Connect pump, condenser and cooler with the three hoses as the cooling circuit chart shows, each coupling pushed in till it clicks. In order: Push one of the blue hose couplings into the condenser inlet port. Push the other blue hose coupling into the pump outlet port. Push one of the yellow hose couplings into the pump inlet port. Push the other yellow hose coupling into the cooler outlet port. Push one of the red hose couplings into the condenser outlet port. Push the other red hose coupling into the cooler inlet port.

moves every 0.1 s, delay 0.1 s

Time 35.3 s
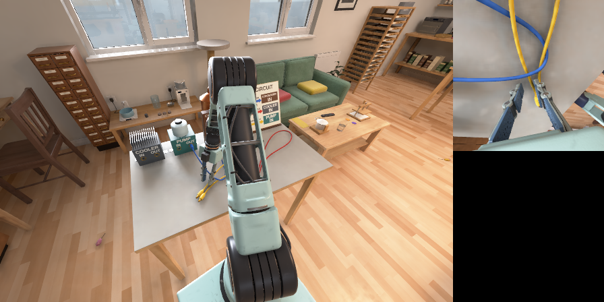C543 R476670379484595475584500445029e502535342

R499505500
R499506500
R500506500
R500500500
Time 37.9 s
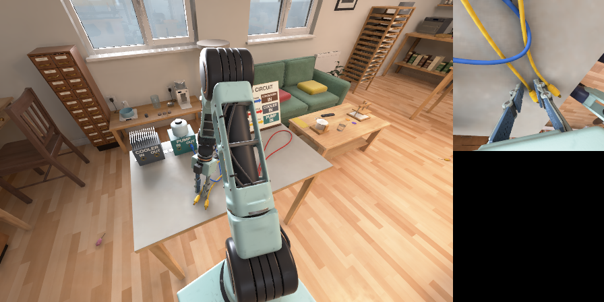C543 R470671364484596475584500445029e499530337

R497499496501486501500
R495499492500486500500
R496500490500489500500
R495500489
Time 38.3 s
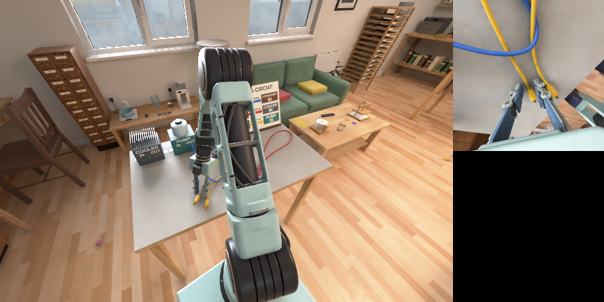C543 R468671361489596474592500461029e498530336

R496501489
R496501491
R497501494
R499501497
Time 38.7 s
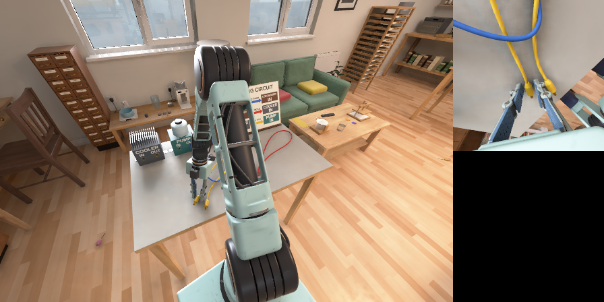C543 R467671357489596474593501463029e497529335

hold
hold
R500500500500500500471
hold
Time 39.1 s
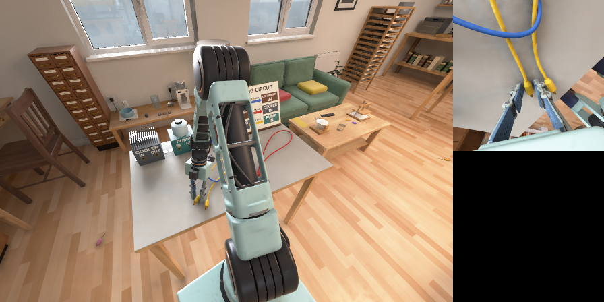C543 R466671357489596474593501463028e497529335

hold
hold
R500500500
hold
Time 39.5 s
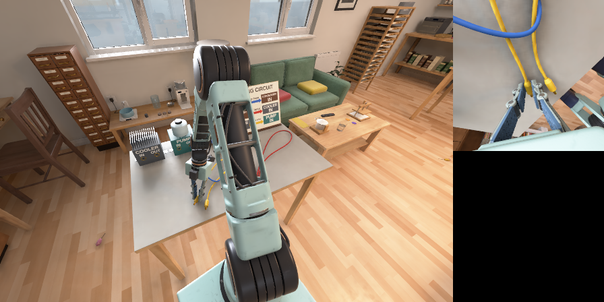C543 R466671357489596474593501463017e497529335

R497497497
R491490492500503500500
R485486489500507500500
R483486488499512500500
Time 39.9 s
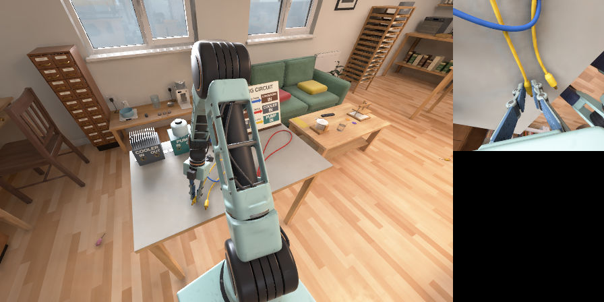C543 R463668354488596475591501459016e496526332

R481488489499515500500e492489484
R479489487499517500500e491489483
R477490487500518500500
R476491489500518500500
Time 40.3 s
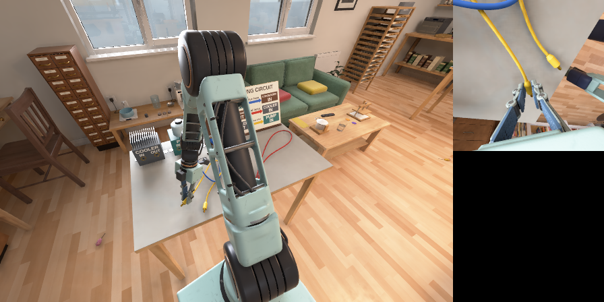C543 R454663349482596478578500437016e493521325

R476491489499518500500
R476492489499518500500
R475493489500519501500
R474493490500518501500
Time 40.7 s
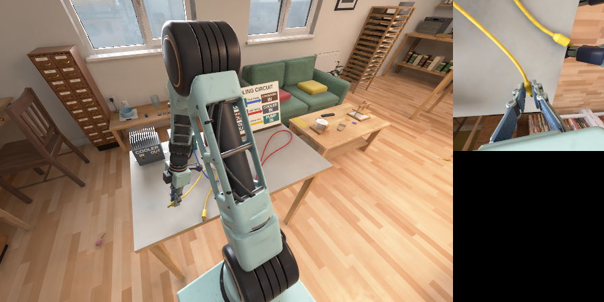C543 R443659344477596483558500418016e489518319

R473492493500518500500
R474492498500518500500
R478492507500518500500
R484493517500519500500
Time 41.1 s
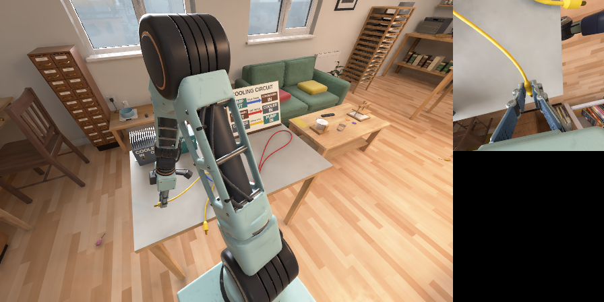C543 R431655345473596491530500405016e485517313

R491494524500519500500
R498496527500519500500
R503498528500518500500
R506499528501518500500
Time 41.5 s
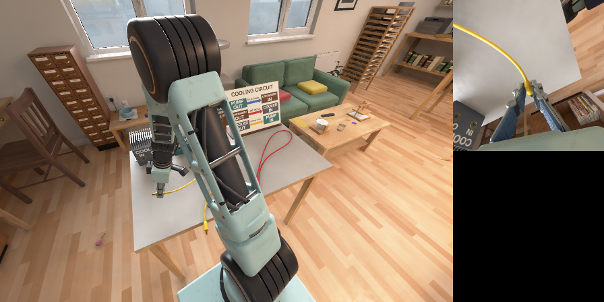C543 R431654355472596498505499400016e483517313

R507499528501518500500
R507498527501518500500
R507499528500518500500
R507499527500518500500
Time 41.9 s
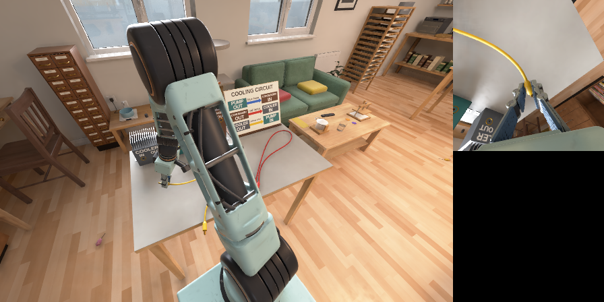C543 R434654367472596506478500403016e482519315

R507499527500518500500
R507499527501519500500e488505500
R507499528501519500500
R507499527500518499500
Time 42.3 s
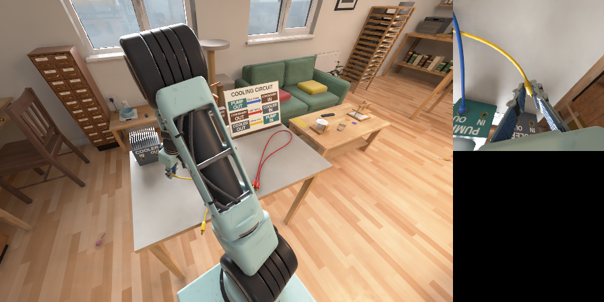C543 R437654379475596513452500412016e478521315

R507499528500518500500
R506500528500519500500
R506501528501519500500
R505503527501518499500
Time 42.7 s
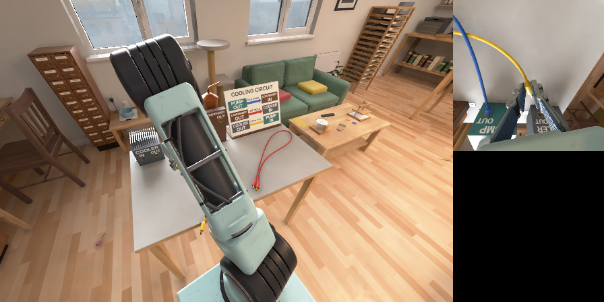C543 R440653391480596519429499429016e472525317

R504505527500518500500
R501508527500519500500
R499512525501518500500
R495515521501515500500
